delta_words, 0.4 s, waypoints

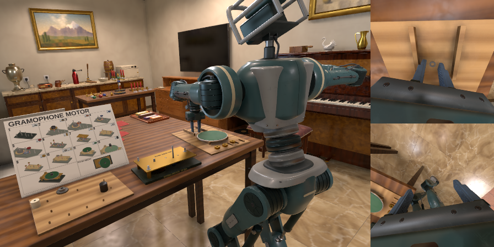R 523 297 1265, 0 100 -1, 99 0 -14, 101. L 36 450 1363, -1 100 0, 95 1 30, 30. Base. Camera 1272, -2 28 96, 100 6 0

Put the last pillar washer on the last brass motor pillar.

L down 5 away 1 tipaway 0 close 3 B500500500
